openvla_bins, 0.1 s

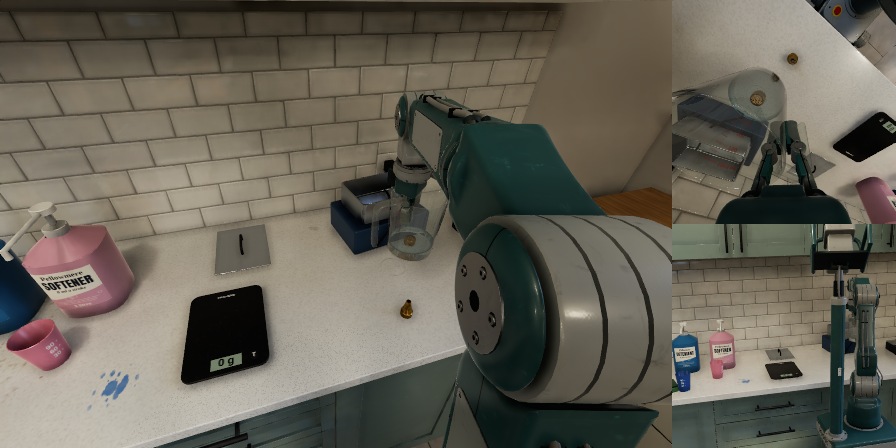R 140 -12 584, 3 78 63, -60 52 -61, 3. Base. Camera 1499, 0 -81 -59

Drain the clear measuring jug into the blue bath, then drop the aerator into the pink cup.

128 128 128 128 128 128 0 131 115 129
